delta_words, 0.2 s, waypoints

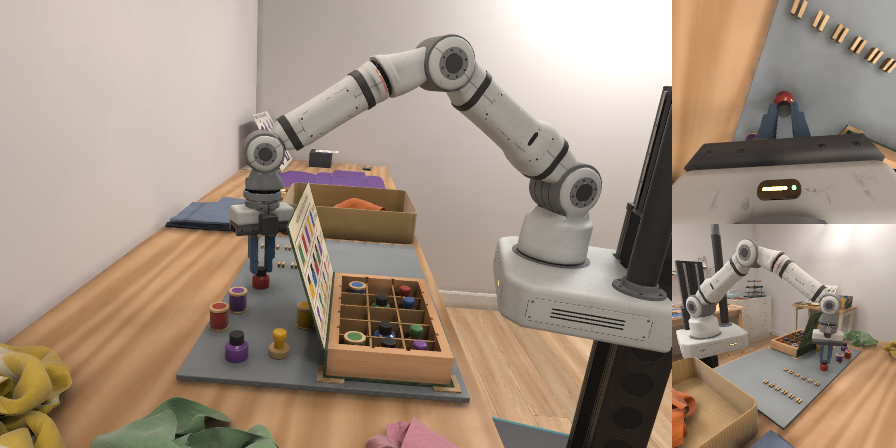R -123 346 840, 0 100 0, 88 0 47, 18. Camera 402, 2 29 96, 100 -7 0

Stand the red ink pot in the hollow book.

R right 1 up 23 tipaway 0 close 18
